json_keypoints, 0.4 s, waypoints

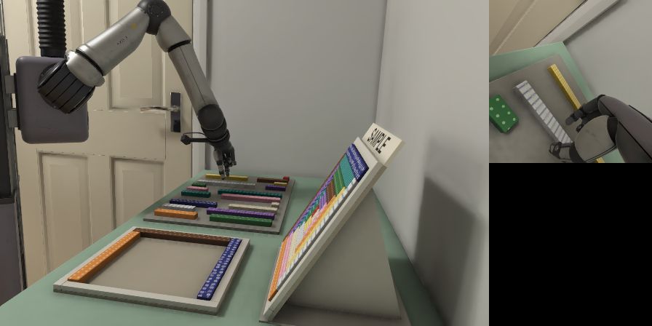R 492 -144 48, 12 -11 -99, 65 76 -1, 19, tips 13 17 105, 12 61 105, 6 36 62, -8 34 55. Base. Camera 18 -1165 302, 46 87 -19, 89 -46 3
{"arm": {"points": [477.5, -130.1, 165.8, 479.5, -158.6, 47.7, 504.9, -129.1, 47.4], "thumb": [13.0, 17.0, 104.6], "index": [12.2, 60.7, 105.4], "middle": [5.5, 36.3, 61.8], "ring": [-8.4, 33.8, 55.1]}, "base": [0.0, 0.0, 0.000]}

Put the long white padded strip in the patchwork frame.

{"arm": {"points": [482.8, -119.2, 162.4, 486.7, -147.0, 44.2, 510.9, -116.5, 44.2], "thumb": [13.2, 16.6, 104.7], "index": [12.1, 60.6, 105.4], "middle": [5.5, 36.6, 61.7], "ring": [-8.4, 33.8, 54.9]}}
